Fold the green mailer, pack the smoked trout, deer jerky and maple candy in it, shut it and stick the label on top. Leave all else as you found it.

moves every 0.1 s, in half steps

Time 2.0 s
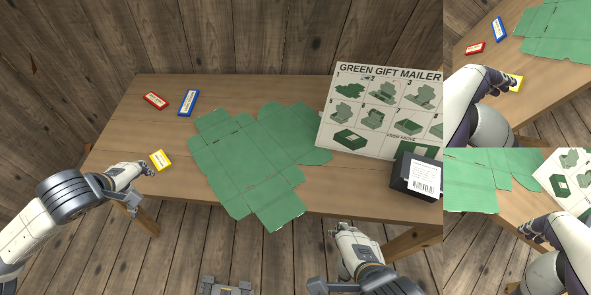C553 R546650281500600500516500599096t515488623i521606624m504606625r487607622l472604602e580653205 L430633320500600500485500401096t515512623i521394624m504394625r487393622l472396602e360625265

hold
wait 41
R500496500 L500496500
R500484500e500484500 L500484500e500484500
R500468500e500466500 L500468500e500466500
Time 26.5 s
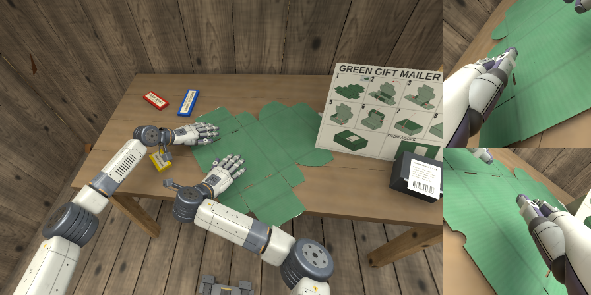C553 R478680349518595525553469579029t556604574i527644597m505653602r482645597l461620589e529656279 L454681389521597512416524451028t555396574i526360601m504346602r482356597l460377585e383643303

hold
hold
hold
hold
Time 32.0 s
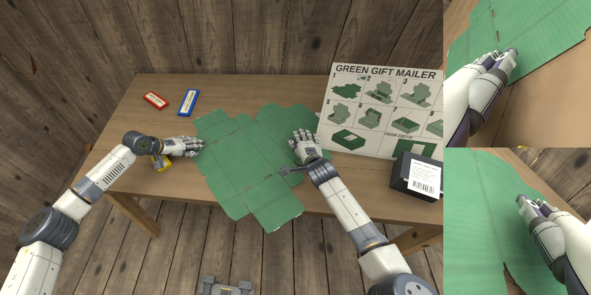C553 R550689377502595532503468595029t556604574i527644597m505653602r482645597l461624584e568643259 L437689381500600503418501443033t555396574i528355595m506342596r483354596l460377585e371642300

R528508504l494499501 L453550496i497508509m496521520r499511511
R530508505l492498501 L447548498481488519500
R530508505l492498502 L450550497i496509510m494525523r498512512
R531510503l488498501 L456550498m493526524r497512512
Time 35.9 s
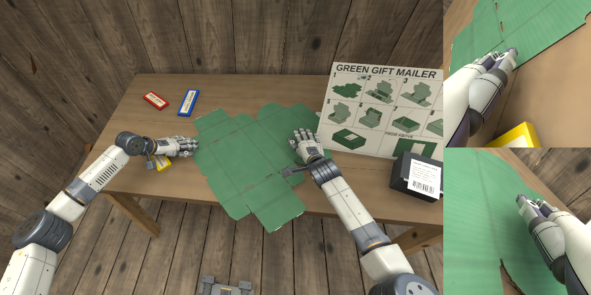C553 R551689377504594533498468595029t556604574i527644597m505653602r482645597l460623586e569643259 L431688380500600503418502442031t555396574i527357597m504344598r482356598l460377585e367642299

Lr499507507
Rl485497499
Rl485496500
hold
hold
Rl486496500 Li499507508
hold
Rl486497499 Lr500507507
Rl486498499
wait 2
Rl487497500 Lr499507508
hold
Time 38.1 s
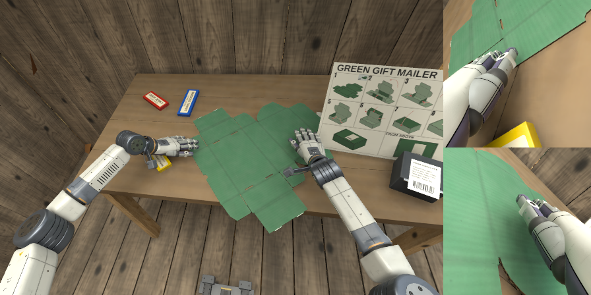C553 R553688377503594533498467595029t556604574i527644597m505653602r482645597l463624585e568643259 L431688380498600502419499442032t555396574i528355595m505342596r483354597l460377585e369641300

R546520510 L467584500i497510510m490532526r498506506
R549522509 L464582501r498507507
R551522509l483498499 L461580502i497511512m490532527r498507507
R552522507l480497500 L461580502i496511512m490534528r498508508
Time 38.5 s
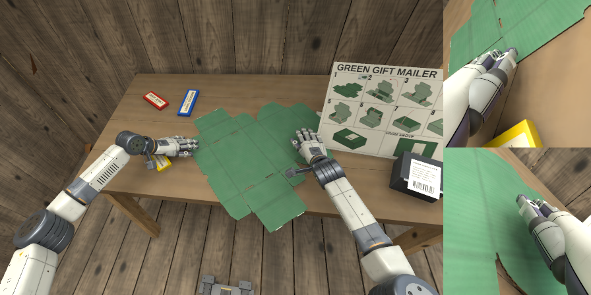C553 R554689377504594534497467594029t556604574i527644597m505653602r482645597l469624584e568643260 L430689381498600503418500443033t555396574i528354594m505341595r483354596l460377585e369641300

R548520506l477496500 L462580500i496512513r497507507
Rl475496500 Lr497509508
Li495513514r496507506
Rl474495500 Lr496507506
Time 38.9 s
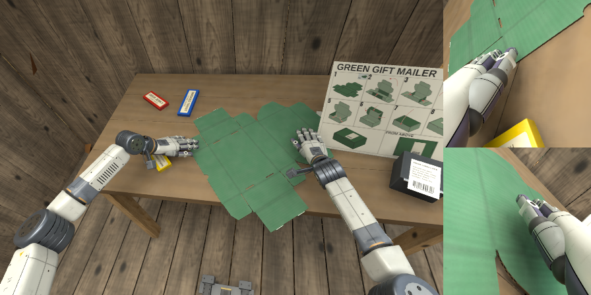C553 R555689378505594534496466594029t556604574i527644597m505653602r482645597l469626582e568643260 L430689381498600502418499443033t555396574i528354594m505341595r484353596l460377585e369641300

R545518504l473493501 Li495515515r496505504
R503514511497500501500l472491502 L503512511497500501500m489534528r495506504
Rl471492502 Li495516515r495504503
Rl475494497 Li497512510m493529521r499500498
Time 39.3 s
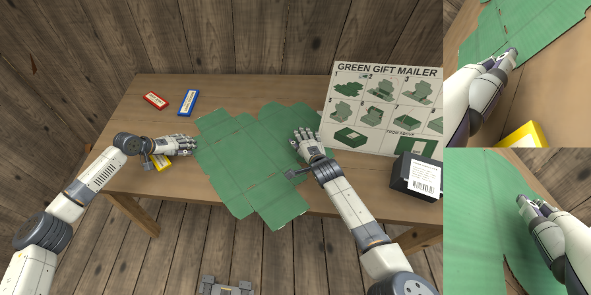C553 R553690379508593535490466594029t556604574i527644597m505653602r482645597l451621586e568643260 L432687382504600508416508446021t555396574i524366606m498354609r479359600l460377585e367643298

Rl485496496 Li499505503m495524515r502497498
Rl491496499 Li500501501m495520513r503499500
Rl494498498 Li501499499m497519513r502499500
Rl496496500 Li502498498m498518513
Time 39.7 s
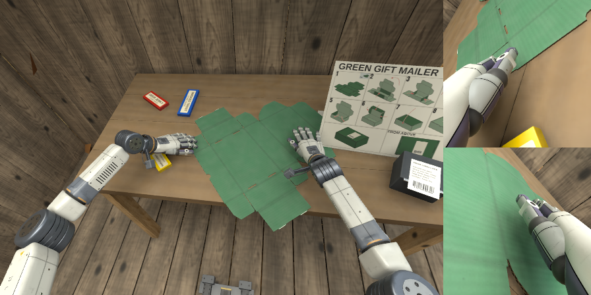C553 R553689379507594534491466594029t556604574i527644597m505653602r482645597l448620586e568643260 L432687382502600506416505445021t555396574i523366606m497354609r482356598l460377585e368642299

Rl497499497 Li502497498m498519513
Rl497498498 Li502499500m498516512
Rl498501497 Li502499500m499518513
Rl498500499 Li502499499m499516513
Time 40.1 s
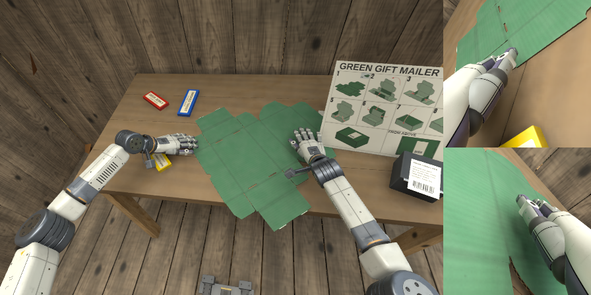C553 R554690379506594534493467594029t556604574i527644597m505653602r482645597l451620584e568643260 L432687382502600506417504445024t555396574i525363604m499352607r482355598l460377585e368642299

R509504501499506506500l499500500 Lm500516512
R488500500498512511500l499499501 Li501498498m500515512
R464494497495518516500l499499502 L494522499492496509500i501498498m501514512
R452492482496518518500l500499502 L510506487496488500500i501498497m501513512
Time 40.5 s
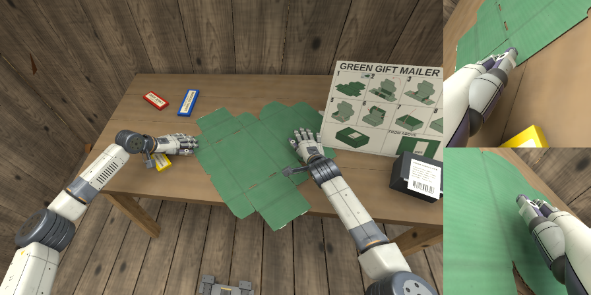C553 R551690378503595532501468595029t556604574i527644597m505653602r482645597l452620584e568644260 L432687382501600505417504444026t555396574i527360601m501350606r482355598l460377585e368642299

R456492461498512515500l503500502 L528490478499480487500i500496495m502512511
R480494433l506502500 L526488481497484489500m502509508
R503496412502498504500l506502500 L516494489m503504503
R522502405503494502500l505502500e560490412 Lm503500500
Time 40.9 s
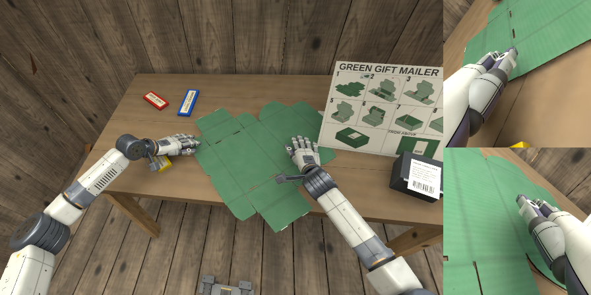C553 R546688366498595532507469595029t556604574i527644597m505653602r482645597l457622585e575646250 L436685379508599506423510437023t555396574i527357597m502360615r482355598l460377585e364643297

R535506411504492500500e555482412 L503500499499500502500m503498498
R553512430504490500500e545478420 Lm503495496
R571516450504490500500e535474437 Lm502495495
R586520464504490500500 L500502500m500494494
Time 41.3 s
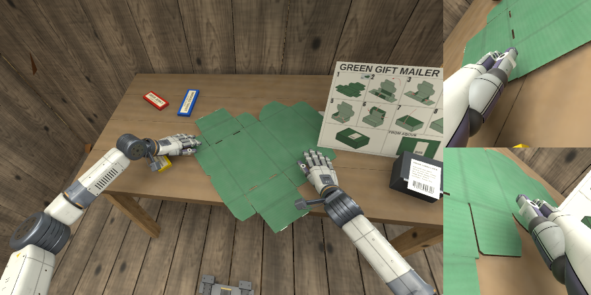C553 R556690351496594535501465594029t556604574i527644597m505653602r482645597l460623585e585642233 L436685379508600506423510437025t555396574i527357597m506355611r482355598l460377585e365643297

R587520474503490502500 Lm499492492
R579518479503490502500 Lm499493493
R568514481504492500500
R562514484503494499500e507486485
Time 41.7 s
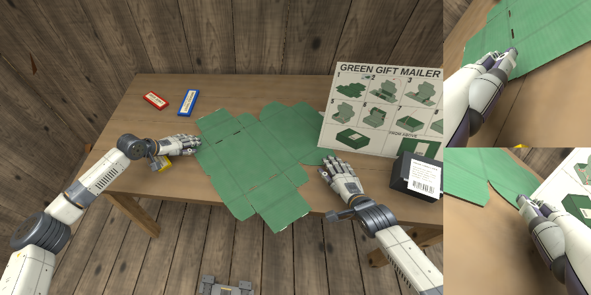C553 R572693346493592538495462592029t556604574i527644597m505653602r482645597l460623585e588636227 L437685379508600506423509437029t555396574i527357597m505347602r482355598l460377585e365643297

R562514484503494499500e502508485
R562512484504494500500e498530480
R554512485504494500500
R532508490
